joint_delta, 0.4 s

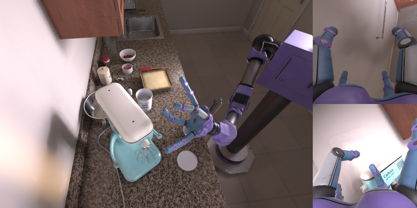R joints 50 -14 67 -103 -59 -99, 842 -301 1409, 52 -68 52, 14 -53 -84, 50, tips 0 -35 179, 146 0 157, 0 35 179, -146 0 157. L joints 47 109 101 -129 121 -128, 412 651 1506, 59 30 -75, 13 -95 -29, 195, tips 0 110 179, 110 0 179, 0 -110 179, -110 0 179. Camera 1136 -96 1900, -44 -42 -79, -70 72 0

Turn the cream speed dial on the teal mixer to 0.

R573468295515385748501t500500500i500500500m500500500r500500500 L501498500499500499500
